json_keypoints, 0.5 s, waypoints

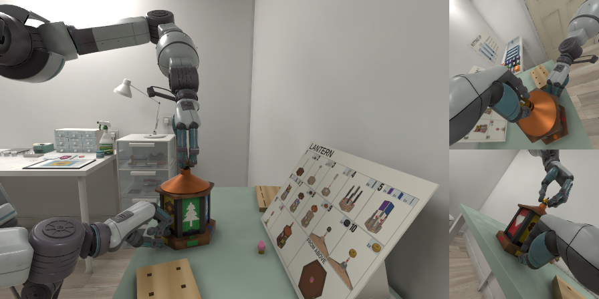R 541 -138 30, 47 48 -74, 52 53 67, 0, tips 21 44 153, 24 73 155, 9 54 93. L 598 -70 221, 1 0 -100, -28 96 -1, 19, tips 21 -38 153, 34 -77 155, 9 -77 154. Base. Camera 657 -726 371, 7 98 -18, 100 -7 2
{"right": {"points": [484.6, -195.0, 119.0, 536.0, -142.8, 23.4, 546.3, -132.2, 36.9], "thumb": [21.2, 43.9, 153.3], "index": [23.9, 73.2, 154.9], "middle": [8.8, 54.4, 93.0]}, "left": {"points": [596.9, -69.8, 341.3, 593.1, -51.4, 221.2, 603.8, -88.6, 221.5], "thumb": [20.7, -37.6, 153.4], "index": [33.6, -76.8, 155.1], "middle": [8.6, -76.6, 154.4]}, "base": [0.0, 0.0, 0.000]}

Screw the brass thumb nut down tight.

{"right": {"points": [485.9, -194.5, 115.6, 536.9, -142.7, 19.6, 547.3, -132.0, 33.0], "index": [24.0, 67.8, 153.8], "middle": [8.9, 54.5, 93.1]}, "left": {"points": [597.3, -69.7, 341.3, 601.0, -58.2, 221.3, 596.0, -81.9, 221.4], "thumb": [24.0, -54.3, 149.1], "index": [32.0, -66.7, 152.1], "middle": [8.2, -70.7, 151.3]}, "base": [0.3, -0.5, 0.000]}
